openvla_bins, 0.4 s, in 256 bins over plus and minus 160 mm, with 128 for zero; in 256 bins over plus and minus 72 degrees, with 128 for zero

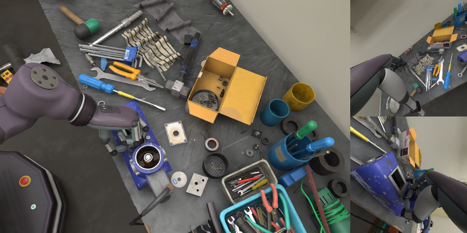R -105 80 601, 22 80 56, 88 -41 25, 0, tips 17 30 121, 17 52 122, 7 35 69, -9 34 61, -22 34 55. L -310 -305 509, -7 41 91, -87 42 -26, 114, tips 15 24 137, 21 -109 141, 4 -109 140, -13 -110 136, -28 -111 118. Camera 690, 7 -41 -91

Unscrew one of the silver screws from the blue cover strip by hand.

130 126 128 130 113 95 0 128 128 128 128 127 127 128 130 125 128 130 125 128 128 127 128 128 128 128 128 128 255 128 128 128 128 128 128 128 128 128 128 128 128 128 128 128
